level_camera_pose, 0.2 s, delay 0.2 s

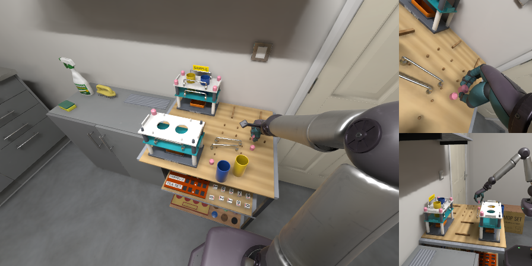R 266 582 490, 1 100 3, 17 -3 99, 15, tips 15 31 123, 24 60 125, 6 61 125, -10 40 58, -21 40 53. Base. Camera 1517, 0 75 66, 100 0 0
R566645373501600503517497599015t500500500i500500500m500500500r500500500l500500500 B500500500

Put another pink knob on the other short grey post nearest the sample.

R540628373501600504529496596000t501515495i498493498m500492496r499501499l500501499
